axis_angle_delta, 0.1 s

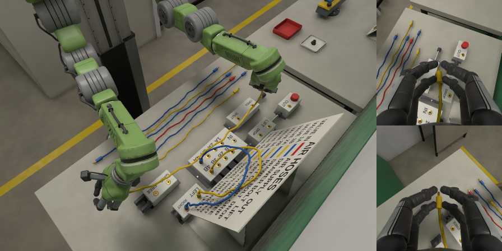R 560 -428 233, -32 -44 -84, -81 59 0, 4, tips 18 -10 146, 18 10 146, -18 12 147, -18 -12 147. L 617 241 233, -18 51 -84, 94 35 1, 4, tips 18 10 147, 18 -10 147, -18 -11 147, -18 13 147. Base. Camera 903 -415 939, -41 38 -83, 69 72 -1

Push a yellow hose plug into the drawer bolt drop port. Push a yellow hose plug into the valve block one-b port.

right position: 2.3 0.8 2.4; rotation: 0.63 -0.54 -0.56 9.0; index: 0.0 0.0 0.0; middle: 0.0 -1.3 -0.5; ring: 0.0 1.5 -0.6
left position: 2.2 0.0 2.5; rotation: -0.65 -0.29 0.70 10.0; gripper: 0.3; index: 0.0 0.0 0.1; middle: 0.0 1.5 -0.7; ring: 0.0 -1.8 -0.8
base: 0.0 0.0 0.0
